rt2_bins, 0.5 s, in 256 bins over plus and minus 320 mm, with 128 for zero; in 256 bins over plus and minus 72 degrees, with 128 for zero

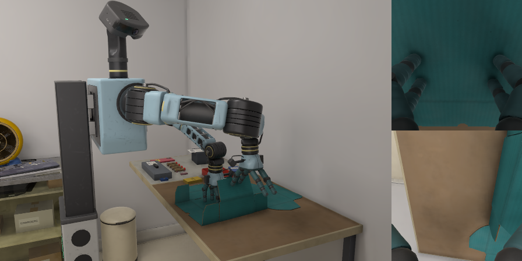R 460 -199 133, 1 -10 -99, -8 99 -10, 112, tips 19 -95 112, 19 90 116, -19 95 113, -19 -94 113. L 425 15 17, 0 0 -100, 8 -100 0, 89, tips 19 53 131, 19 -53 131, -19 -51 132, -19 52 132. Base. Camera -161 -1110 541, 40 90 -17, 91 -41 -1

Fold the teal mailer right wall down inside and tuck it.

0 130 104 128 128 128 128 0 128 137 134 128 118 135 128 120 134 128 136 134 128 128 130 128 128 128 123 128 121 128 128 135 128 128 134 127 128 120 128 128 128 128
